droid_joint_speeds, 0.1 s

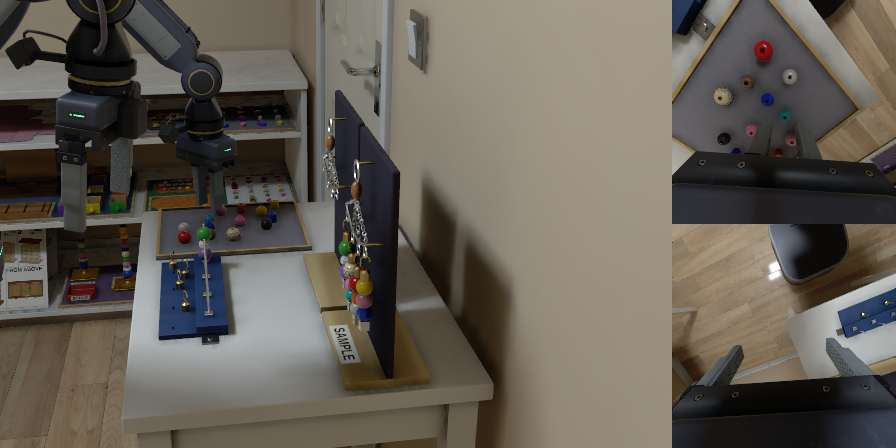R joints 1 7 -4 99 -19 80 18, 377 -311 268, -11 2 -99, 30 95 -2, 110. L joints -4 43 -15 95 -15 42 43, 497 259 45, 0 0 -100, -64 77 0, 29. Torso joints 515. Base. Camera 486 -1196 594, 15 91 -38, 99 -16 0

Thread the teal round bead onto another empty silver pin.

[0.00, 0.00, 0.00, 0.00, 0.00, 0.00, 0.00, 0.00, 0.03, 0.09, 0.00, 0.00, 0.00, -0.09, 0.00, 0.74, 0.000, 0.000, 0.000, 0.00]
